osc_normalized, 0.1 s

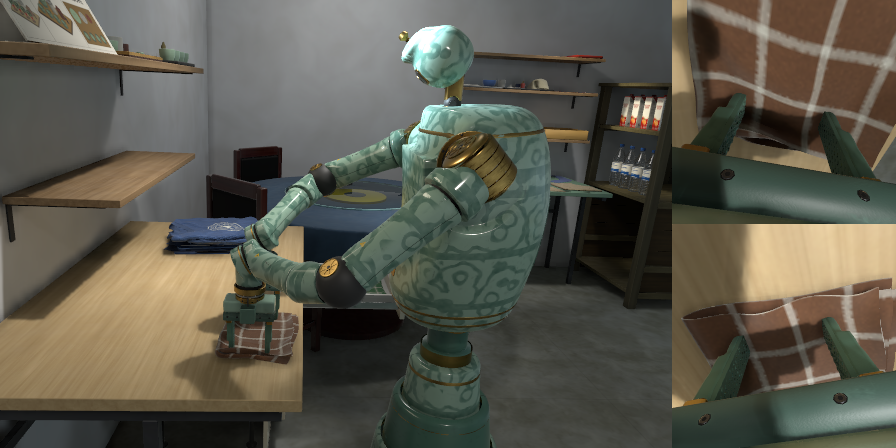R 469 -97 817, 1 2 -100, -100 1 -1, 70. L 473 75 816, 0 0 -100, -100 0 0, 70. Base. Camera 331 1131 1397, -4 -96 -26, -100 3 5

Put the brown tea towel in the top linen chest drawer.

[0.000, 0.000, 0.000, 0.000, 0.000, 0.000, -0.28, -0.002, -0.001, 0.000, 0.000, 0.000, 0.000, -0.28, -0.106, -0.005, 0.001]
